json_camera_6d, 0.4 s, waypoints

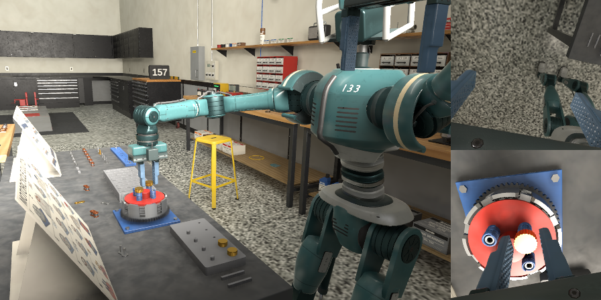R -241 99 1122, -1 97 23, 82 -12 56, 31. L 206 -115 464, -1 97 23, -46 -21 86, 110. Base. Camera 1355, 1 -97 -23
{"right": {"position": [-0.241, 0.099, 1.122], "rotation": [-0.569, -0.191, 0.800, 0.822, -0.121, 0.556], "gripper": 0.031}, "left": {"position": [0.206, -0.115, 0.464], "rotation": [-0.889, 0.096, -0.447, -0.457, -0.213, 0.863], "gripper": 0.110}, "base": [0.000, 0.000, 0.000]}

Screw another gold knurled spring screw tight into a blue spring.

{"right": {"position": [-0.241, 0.099, 1.123], "rotation": [-1.000, -0.002, -0.013, -0.012, -0.232, 0.973], "gripper": 0.031}, "left": {"position": [0.206, -0.115, 0.463], "rotation": [-0.889, 0.096, -0.447, -0.458, -0.213, 0.863], "gripper": 0.110}, "base": [0.000, 0.000, 0.000]}
